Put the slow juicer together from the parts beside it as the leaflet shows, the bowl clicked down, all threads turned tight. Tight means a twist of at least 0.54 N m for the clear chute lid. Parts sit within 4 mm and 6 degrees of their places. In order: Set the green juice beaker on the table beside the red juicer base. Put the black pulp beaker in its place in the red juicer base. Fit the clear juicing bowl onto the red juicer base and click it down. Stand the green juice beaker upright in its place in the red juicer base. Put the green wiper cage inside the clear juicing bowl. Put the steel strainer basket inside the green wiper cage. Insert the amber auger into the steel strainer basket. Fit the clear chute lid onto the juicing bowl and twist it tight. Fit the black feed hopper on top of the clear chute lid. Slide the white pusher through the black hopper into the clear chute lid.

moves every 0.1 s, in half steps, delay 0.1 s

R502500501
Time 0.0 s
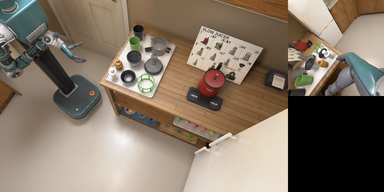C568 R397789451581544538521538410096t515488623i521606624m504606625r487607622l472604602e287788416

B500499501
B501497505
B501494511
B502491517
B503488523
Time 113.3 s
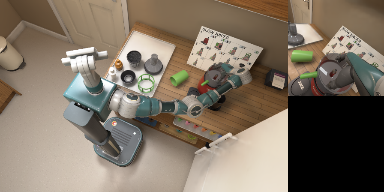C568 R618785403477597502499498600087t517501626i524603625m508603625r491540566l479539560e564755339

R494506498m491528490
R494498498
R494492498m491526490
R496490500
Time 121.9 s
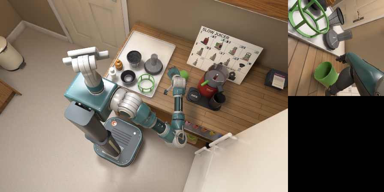C568 R556815414542586528445500583096t515488623i521602626m504606625r487607621l472604602e543782302

R505536503
R503530502
R502528501
R501528503
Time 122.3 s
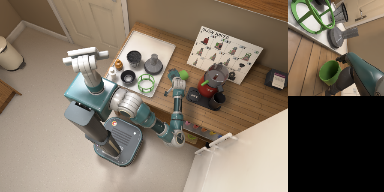C568 R557823415542586528445500583096t515488623i521602626m504606625r487607621l472604602e541784302

R502526504e491512504
R501514503e493508503
R500504500e498504499
Re499500497
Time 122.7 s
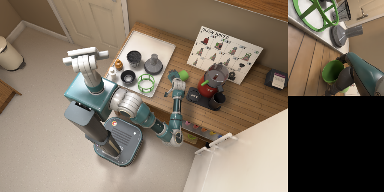C568 R558827416542586528445500583096t515488623i521602626m504606625r487607621l472604602e539786303

hold
hold
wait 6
Rt500507501i499500500m500497500r500496500l500498501
Rt500513501i500494500m500491500r500490500l500494503
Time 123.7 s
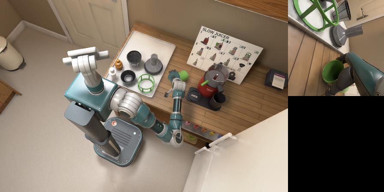C568 R558827416542586528445500583096t515488623i521601626m504606625r487607621l472604602e539787303

Rt500515501i500491500m500488500r500487500l500492504
Rt500512500i500491499m500488500r500487500
Rt500502500i500492499m500489500r500494500l500495502
Rt500510501i500498501m500500501l500497502
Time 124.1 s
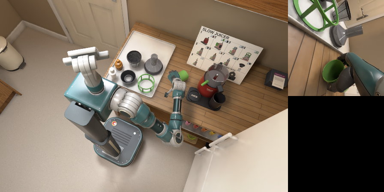C568 R558827416542586528445500583076t515502624i521593625m504593625r488591621l472596606e539787303

Rt501523500i500495502m500499500
Rt501533498i500490502m500497500
Rt501527498i500485501m500493500r500497501
Ri499482500m500490499r500494501l500499501
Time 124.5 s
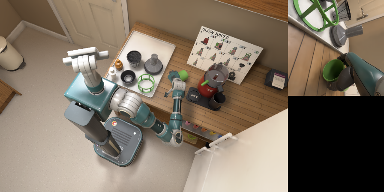C568 R558827416542586528445500583075t515506625i521596626m504595625r487593621l472593608e539787303

hold
Rt501527497i499484501
Ri500486501m500493500
R496494500
R497476501
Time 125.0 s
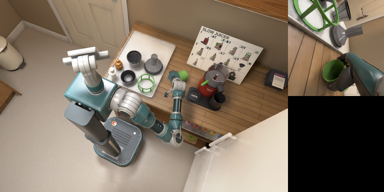C568 R558827416543586528445500583074t515505625i521593626m504594625r487591622l472591609e539787303

R498454499
R498444499
R496450500
R497466501
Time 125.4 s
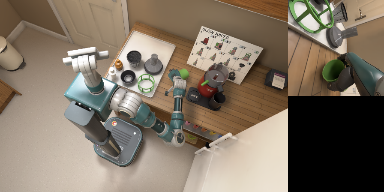C568 R558820416542586528445500583074t516505625i521594626m504594625r487591622l472591609e541784303

R498480499
Rt499527497m501492500r501496500
hold
hold
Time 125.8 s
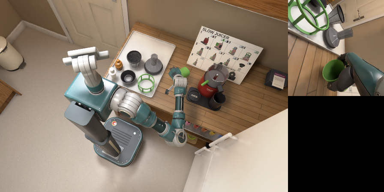C568 R558815416542586528445500583074t515505625i521594626m504594625r488591622l472591609e543782303

R501488484498514506500
R504478464496528514500
R506472454494534520500
R507472455494534520500
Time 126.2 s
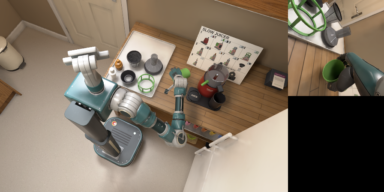C568 R558813411539589521456498590074t515505624i521593626m505594625r488591622l472591609e542781300

R509472456493536519500e488500481
R509472456493536519500
R507472455493534519500
R507472455493534519500
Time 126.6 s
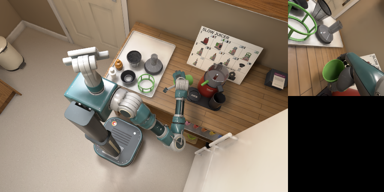C568 R560807401529595509480497598074t515505624i521593626m505594625r488591622l472591609e540781296

R507476455495536518500
R507478455499536521500
R507480455502534520500
R509482456504534519500
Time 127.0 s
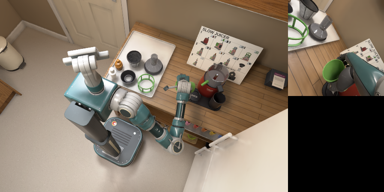C568 R562803392516599501505498600074t515505624i521593626m505594625r488591622l472591609e536782291

R507484455504534519500
R508484453504536519500
R508482453504536519500
R507484455504534519500
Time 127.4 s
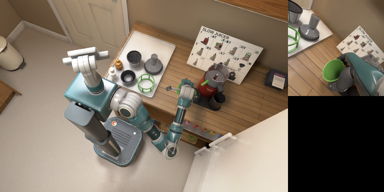C568 R564800382502600503530497595074t515505624i521593626m505594625r488591622l472591609e529785287

R508486458504534519500
R511488464507534519500t501527498i499485501m500492500
R512494474510534518500
R512502484511534516500
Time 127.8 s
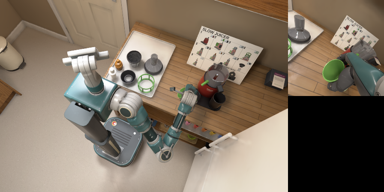C568 R565797375490599508550498586074t515505624i521593626m505594625r488591622l472591609e524788286

R514506492513534513500
R515508498516534512500
R514508500516536512500
R513508499516536512500
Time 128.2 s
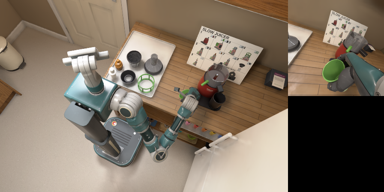C568 R568798373482596523572497569074t515505625i521593626m504594625r488591622l472591609e515794288

R513508499516534512500
R513510499516534512500
R514510500516534512500
R513510499517536511500
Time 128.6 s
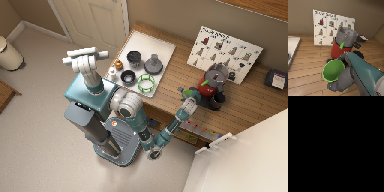C568 R571800373480591537586498551074t515505625i521593626m504594625r488591622l472591609e510799291

R513508499518536509500
R511510498518534505500
R510508499519534503500
R508510498521534501500
